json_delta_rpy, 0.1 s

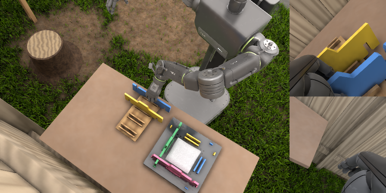R 353 -446 289, 0 0 -100, 100 0 0, 81, tips 13 -10 103, 18 89 104, 3 90 105, -11 90 102, -24 88 86. L 480 -32 70, -1 2 -100, -96 -27 0, 8, tips 12 -28 106, 18 -49 105, 3 -48 106, -11 -46 103, -23 -48 92. Base. Camera 826 333 1249, -25 -30 -92, -77 63 0

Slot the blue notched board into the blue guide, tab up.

{"left": {"grip": 0.05, "index": {"index_x": 0.0, "index_y": 1.7, "index_z": 0.0}}}
